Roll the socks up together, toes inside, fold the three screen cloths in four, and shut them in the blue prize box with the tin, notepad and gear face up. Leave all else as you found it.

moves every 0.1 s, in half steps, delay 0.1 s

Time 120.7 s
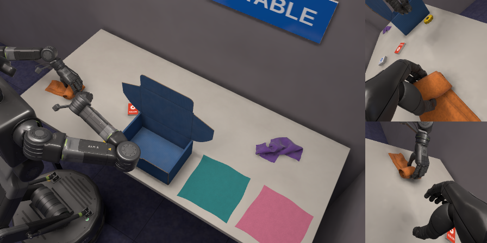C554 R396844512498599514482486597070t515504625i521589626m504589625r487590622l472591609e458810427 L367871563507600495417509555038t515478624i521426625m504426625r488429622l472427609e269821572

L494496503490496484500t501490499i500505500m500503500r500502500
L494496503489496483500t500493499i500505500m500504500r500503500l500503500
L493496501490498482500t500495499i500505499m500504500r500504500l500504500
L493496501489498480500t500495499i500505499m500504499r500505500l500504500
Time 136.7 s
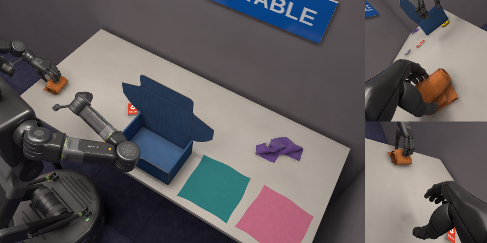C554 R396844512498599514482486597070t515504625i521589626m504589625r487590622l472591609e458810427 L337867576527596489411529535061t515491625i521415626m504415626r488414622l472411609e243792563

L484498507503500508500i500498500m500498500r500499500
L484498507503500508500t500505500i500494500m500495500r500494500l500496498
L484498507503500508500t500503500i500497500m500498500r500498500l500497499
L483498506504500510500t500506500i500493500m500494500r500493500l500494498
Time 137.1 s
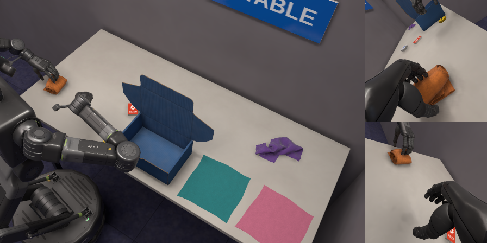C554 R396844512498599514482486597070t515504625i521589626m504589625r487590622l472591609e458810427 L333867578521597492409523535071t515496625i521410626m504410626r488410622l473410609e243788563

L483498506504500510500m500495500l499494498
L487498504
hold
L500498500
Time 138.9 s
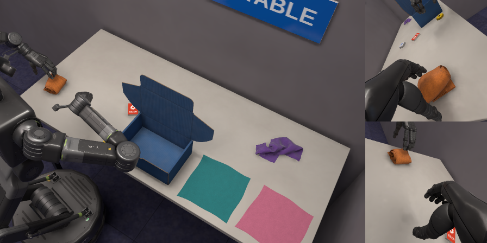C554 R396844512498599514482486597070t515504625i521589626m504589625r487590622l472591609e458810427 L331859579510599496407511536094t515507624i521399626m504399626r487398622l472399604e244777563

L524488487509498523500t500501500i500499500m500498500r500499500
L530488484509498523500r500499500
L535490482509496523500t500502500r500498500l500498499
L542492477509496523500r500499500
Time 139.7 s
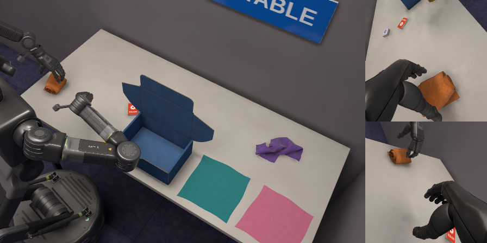C554 R396844512498599514482486597070t515504625i521589626m504589625r487590622l472591609e458810427 L341857573484598506407483533096t515510624i521400626m504397626r487397622l472398604e266758572

hold
Li500496499
L500508500t500501500i500495499m500499500r500499500l500499499
L497524500
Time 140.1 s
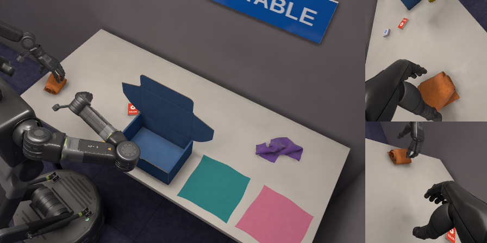C554 R396844512498599514482486597070t515504625i521589626m504589625r487590622l472591609e458810427 L341857573484599506407483533096t515509624i521399626m504397626r487396622l472398604e266759572

L496536501499500499500t500502500i500497499m500498500r500498500l500498499
L496538501499500496500
L496534501
L499530501
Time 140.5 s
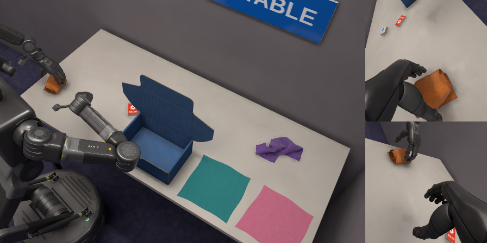C554 R396844512498599514482486597070t515504625i521589626m504589625r487590622l472591609e458810427 L340865574486599505407485533096t515511623i521397625m503395626r487394622l472397603e267764575

L501524499
L500522497
L501520499
L501518499
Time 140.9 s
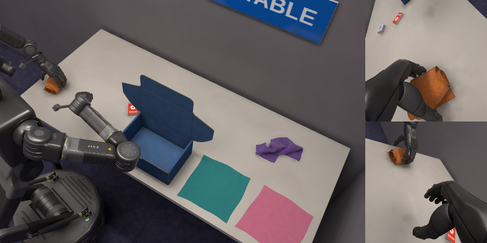C554 R396844512498599514482486597070t515504625i521589626m504589625r487590622l472591609e458810427 L340870574486599505407485533096t515511623i521397625m503395626r487394622l472396603e269766576

L501512499
hold
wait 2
Lt500497501i500499500
L499498499t500495502m501499500r500505500l500503502
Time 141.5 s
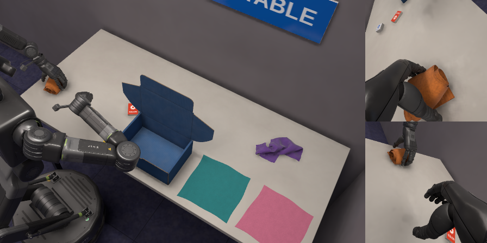C554 R396844512498599514482486597070t515504625i521589626m504589625r487590622l472591609e458810427 L340872574486599505407485533096t515510623i521397625m503395626r487394622l472396603e270767577

L497498500t500495501i500502500m501501499r500502500l500502501
L497498500500498500500i500504500m500504499r500504500l500503502
L497500500t500496500i500506500r500504500l500502501
Lm500506500
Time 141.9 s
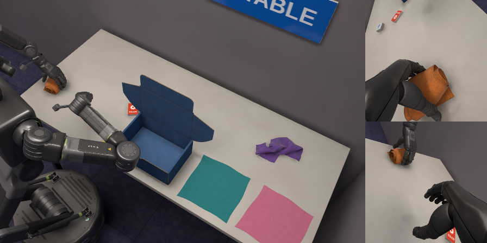C554 R396844512498599514482486597070t515504625i521589626m504589625r487590622l472591609e458810427 L339872574486599505407485532091t515506624i521401625m504398625r487399622l472400605e269767577

L497498500501500501500i500505500m500506500r500504500l500504502
L497498500i500504500m500506500r500504500l500503501
Lt500497500i500506500m500506500r500505500l500505502
L499498499500498500500t500505499i500502500m500501500r500505500
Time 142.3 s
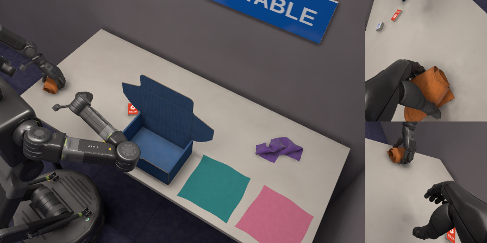C554 R396844512498599514482486597070t515504625i521589626m504589625r487590622l472591609e458810427 L339872574486599505407485532080t515501626i521407625m504406625r487405622l472405607e269767577

L497498500t500499500i500504501m500502501r500508500l500505502
Lt500493501i500507501m500504501r500508500l500505502
L497498500t500493501i500505500m500504500
Lt500503499i500500499m500501500r500501500
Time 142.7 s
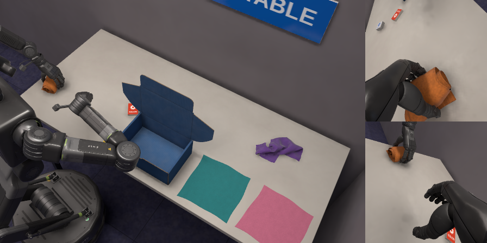C554 R396844512498599514482486597070t515504625i521589626m504589625r487590622l472591609e458810427 L338872575486599505406485532072t515498626i521414626m504410626r488414622l472411609e269767576

L497498500499498496500t500501499i500503500m500505500r500503500l501503500
L497498500t500494499
L497496500497498494500t500491499i500505500m500505500r500505500l500502499
L497496500t500491500i500504500m500505500r500503500l500502500
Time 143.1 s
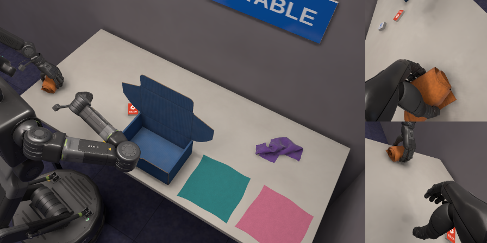C554 R396844512498599514482486597070t515504625i521589626m504589625r487590622l472591609e458810427 L338872575488599504406488531064t515494625i521416626m504414626r488417622l473415609e265769575

L497496500499498496500t500501500i500501500m500502500r500505500l500505500
L499496499500500494500t500496500i500505500m500504499r500506500l500507500
L499496499499500493500t500493499i500506499m500504499
L499496499497498494500t500492500r500503500
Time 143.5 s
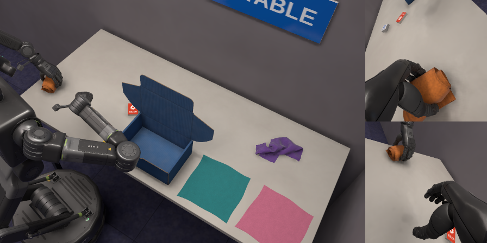C554 R396844512498599514482486597070t515504625i521589626m504589625r487590622l472591609e458810427 L337872575492600503405492530054t515489624i521422625m504419625r488423622l473422609e260772574

L497496500499498496500t500492500i500505500m500505500r500504500l500504500
L497496500499498496500t500494500i500505500m500505500r500505500l500505500
L499496499497500494500t500494499i500506500m500505500r500506500l500505500
L499496499499500493500t500494499i500506500m500505500r500506500l500505500
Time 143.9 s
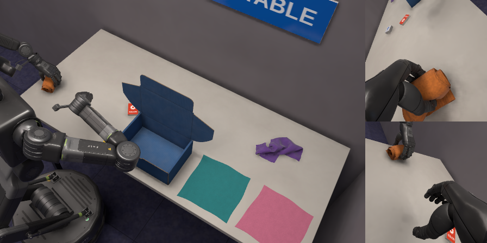C554 R396844512498599514482486597070t515504625i521589626m504589625r487590622l472591609e458810427 L337871575496600501405496530040t515481624i521428625m504425625r488428622l472427609e256775572

L497496500500498494500t500494499i500505500m500505500r500505500l500505500
L497496500499498496500t500495500i500505500m500505500r500505500l500505500
L497496500497498494500t500495500i500505500m500504500r500505500l500504500
L497498500497500492500t501495499i500505499m500504500r500504500l500504500
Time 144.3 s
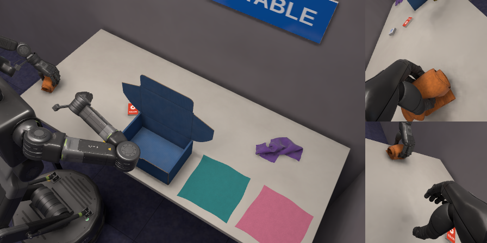C554 R396844512498599514482486597070t515504625i521589626m504589625r487590622l472591609e458810427 L336871575500600500404500528029t515476624i521433625m504431625r488434622l472433609e252779570

L497496500497500489500t501495499i500505499m500504500r500504500l500504500
L497496500497500489500t500495499i500505499m500504500r500504500l500504500
L497496503497500489500m500503500
L496498501497500489500t500496500m500503500r500503500l500502500
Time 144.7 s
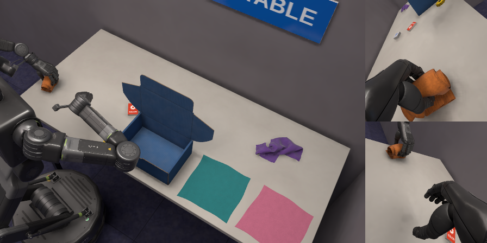C554 R396844512498599514482486597070t515504625i521589626m504589625r487590622l472591609e458810427 L336870575508600498405509528021t515472623i521438625m504436625r487439622l472437609e247785566

L497498500496500487500t501496500i500503500l500502500
L497496500496500487500t501495500i500504500m500503500r500503500l500502500
L497496500497500489500i500505499r500503499l500503500
Lt500494499i500505499m500504499r500504499l500503500
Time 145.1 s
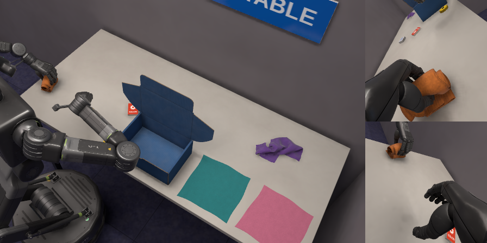C554 R396844512498599514482486597070t515504625i521589626m504589625r487590622l472591609e458810427 L335870576517598495406518528017t515471624i521439625m504438625r487441622l472440609e242791562

Lt500495499l500503500
Lt500497500m500502500r500503500
Lt500498500r500503500l501502500
Lt500498500i500503500
Lm500502500
L501494499t500498500r500502500l500501500
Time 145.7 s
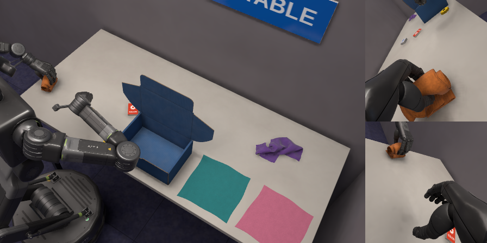C554 R396844512498599514482486597070t515504625i521589626m504589625r487590622l472591609e458810427 L335870576518598495406519528017t515472624i521440626m504440625r487445622l473444609e242791562

L501488499r500503500l500502500
L501480499
L501476499i499503499m500502499
L501472499
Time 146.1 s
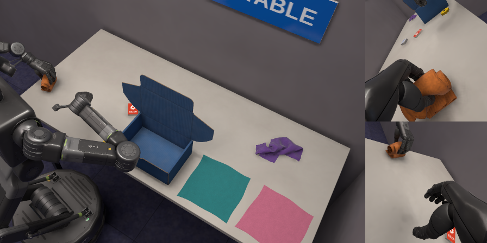C554 R396844512498599514482486597070t515504625i521589626m504589625r487590622l472591609e458810427 L335867576518598495406518528017t515473625i522441626m504441625r487446622l473446609e240794560

L501470499m500502500
L504468499500500503500i500503500m500501500
L508464497501500510500
L516460490504500516500t500496499r501502499l500501500
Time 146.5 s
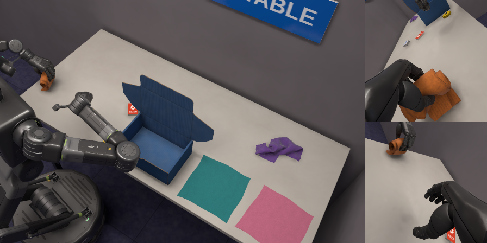C554 R396844512498599514482486597070t515504625i521589626m504589625r487590622l472591609e458810427 L336861576517598495406517528017t515473625i521441626m504442625r487447622l473446609e239796558

L523454486506500517500i500503499m500502500
L528452483506500517500l500501500
L533448482504500518500
L525460486504500513500
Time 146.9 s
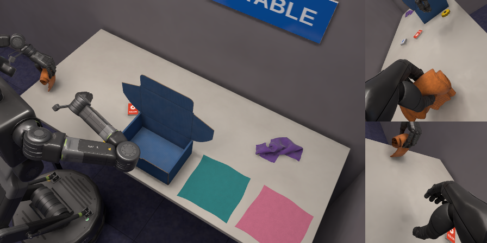C554 R396844512498599514482486597070t515504625i521589626m504589625r487590622l472591609e458810427 L340852573505600499404505529016t515473625i521442626m504443626r488447622l472447609e244787564

L513480490
L503494497
hold
hold
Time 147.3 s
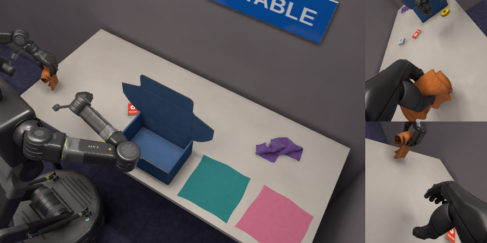C554 R396844512498599514482486597070t515504625i521589626m504589625r487590622l472591609e458810427 L342849572500600500404500529016t515473625i521442626m504443626r488448622l472447609e246785565

L501498499
hold
hold
hold
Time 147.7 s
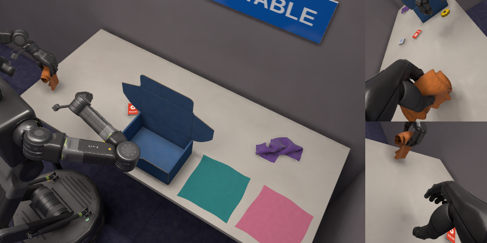C554 R396844512498599514482486597070t515504625i521589626m504589625r487590622l472591609e458810427 L342849572501600500404501529016t515473625i521442626m504443626r488448622l472447609e245785565

hold
hold
hold
hold
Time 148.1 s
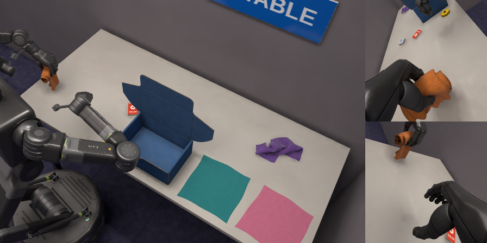C554 R396844512498599514482486597070t515504625i521589626m504589625r487590622l472591609e458810427 L342849572501600500404501529016t515473625i521442626m504443626r488448622l472447609e245785565

hold
hold
hold
hold
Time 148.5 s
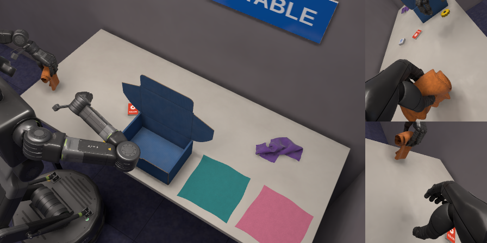C554 R396844512498599514482486597070t515504625i521589626m504589625r487590622l472591609e458810427 L342849572501600500404501529016t515473625i521442626m504443626r488448622l472447609e245785565

hold
hold
hold
hold
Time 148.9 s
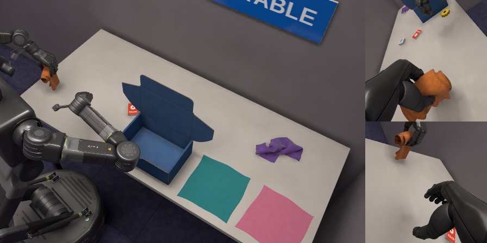C554 R396844512498599514482486597070t515504625i521589626m504589625r487590622l472591609e458810427 L342849572501600500404501529016t515473625i521442626m504443626r488448622l472447609e245785565

hold
hold
hold
hold
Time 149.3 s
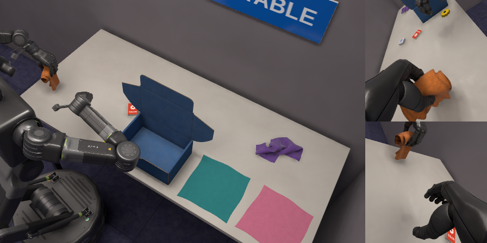C554 R396844512498599514482486597070t515504625i521589626m504589625r487590622l472591609e458810427 L342849572501600500404501529016t515473625i521442626m504443626r488448622l472447609e245785565

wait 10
R513490499497512500500i500499500m500498500r500498500l500499500 L503482508500504503500
R524480499496524501500t500501500m500499500r500496500l500497501 L504466518500510503500
R530476499496530501500t500506500i500497500m500498500l500498500 L507456524501512501500
R531476497496530501500t500503500i500496500m500496500r500496500l500498500 L506458523501512501500r500502500
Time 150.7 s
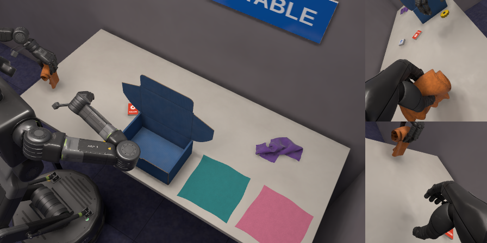C554 R399841512498599512493488599068t515505625i521588626m504588625r487587622l473587610e459809428 L342845574500600500405500533016t515473625i521442626m504443626r488448622l472447609e247782567

R531476497494530500500t500503500i500496500m500495500r500497500l500499499 L506458523501512501500
R531476497493530501500t500503500i500496500m500495500r500496500l499501499 L506458523500512503500
R530476499493530501500i500496500r500497500l499503498 L504460521500512503500
R530476499494532500500t500503500i500495500m500496500r500496500l499504498 L504458524500512503500
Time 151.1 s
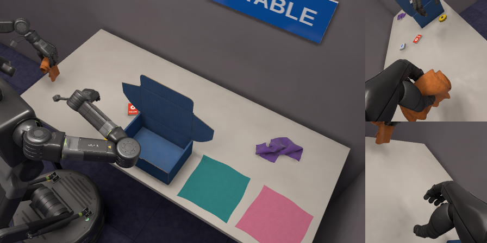C554 R405837512500600508514492599058t515509625i521583626m504582625r487583622l473582611e459806431 L343836579498600501409498540016t516473625i521442626m504443626r488448622l472447609e251777569

R528476497494530500500t500503500r500497500l499504498 L504458524501512501500
R531476497494530500500t500503500i500496500m500495500r500496500l499508498 L506458523503512503500
R531476497494530500500t500504500m500497500 L504458521503512503500
R528476497496530501500t500504500i500496500m500496500r500496500 L504458521500512503500
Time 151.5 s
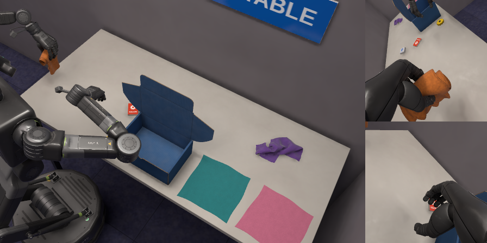C554 R411832512501600504536496593050t515513625i521578626m504578625r487579622l473586610e459802434 L344828585497600502412496548016t516473625i521442626m504443626r488448622l472447609e255771570

R528476497494530503500t500504500e501476518 L504458521500512503500
R528476497494528500500t500501500i500499500m500499500 L506462520501510501500
R520484497496520499500t500505499i500497499m500498499r500499500 L504474513501506501500
Rt500502500i500499500m500499500l500499500
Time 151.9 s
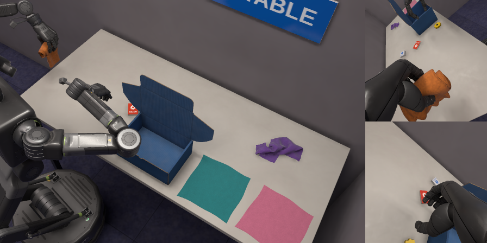C554 R417828511500600500554500584044t515517625i521575626m504575625r487575622l472590609e460798438 L344821589496600502416495555016t516473625i521442626m504443626r488448622l472447609e259767572

Rt500502500i500498500m500499500l500493500
Rt500506499i500497500m500498500l500488500
Rt499500500i500501500m500501500l499492500
Rm500501500l500495500 B500499500
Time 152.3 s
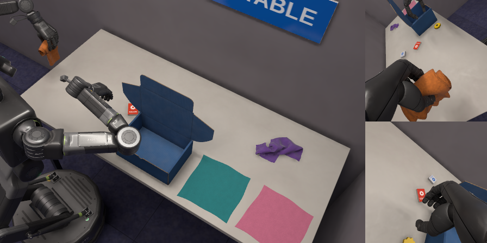C554 R417827511500600500555500583036t516522624i521572625m504573625r488575622l473580609e460798438 L344820589496600503417495555016t516473625i521442626m504443626r488448622l472447609e259767572

B500495501
Rt500499500 B499489502
B499483503
B499478503
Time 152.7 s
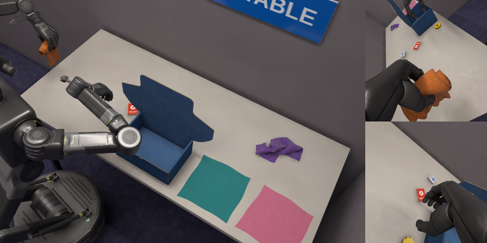C554 R419827510501600500555500584040t515519624i521574625m504574625r488575622l472577609e463798435 L346820588496600502416495555016t516473625i521442626m504443626r488449622l472447609e262767568

B499473504
B498468505
B498463506
B498457506
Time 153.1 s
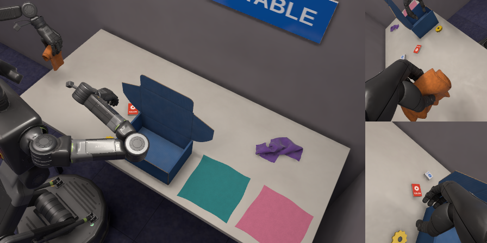C554 R427827501500600500554500584040t515519624i521574625m504574625r488575622l472577609e472798427 L353820578496600502416495553016t516473625i521442626m504443626r488449622l472447609e269767557

B498453507
B498449508
B498445509
B497441509
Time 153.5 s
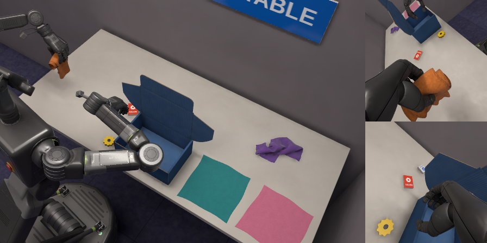C554 R441827488501600500552500586040t515519624i521574625m504574625r488575622l472577609e489798414 L365820563496600502414495552016t516473625i521442626m504443626r488449622l472447609e283767540

B497439509
B497436510
B497434510
B497431511
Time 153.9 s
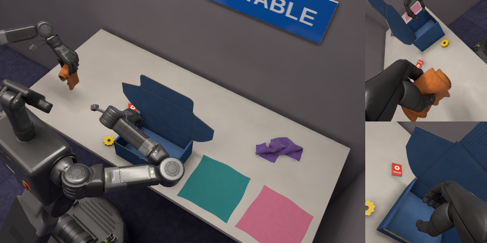C554 R459827472500600500549500587040t515519624i521574625m504574625r488575622l472577609e509798399 L381820544496600502413495549016t516473625i521442626m504443626r488449622l472447609e299767518

B497428511
B497428511
B497427511
B497426512
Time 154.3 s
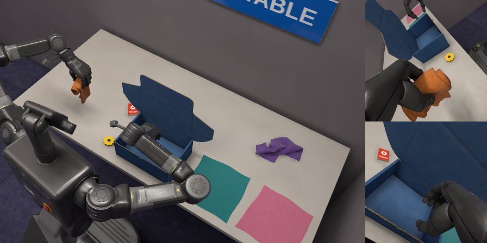C554 R480827453500600500546500589040t515519624i521574625m504574625r488575622l472577609e533798382 L400820523495600502411495546016t516473625i521442626m504443626r488449622l472447609e320767494

B497427511
B497427511
B497427511
B497429511
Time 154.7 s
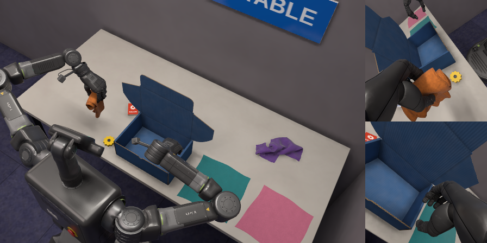C554 R503827435501600500543500590040t515519624i521574625m504574625r488575622l472577609e558798367 L420820503496600502410495543016t516473625i521442626m504443626r488449622l472447609e341767470

B497432511
B497433511
B497436510
B497439509
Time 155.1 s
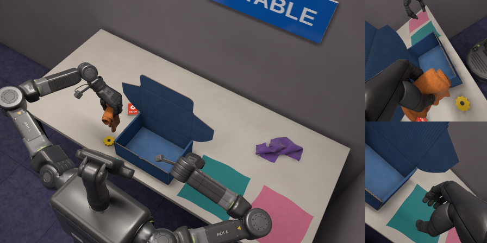C554 R524827419500600500540500592040t515519624i521574625m504574625r488575622l472577609e581798353 L440820484495600502408495540016t516473625i521442626m504443626r488449622l472447609e361767450

B497441509
B498445508
B498449508
B498454507
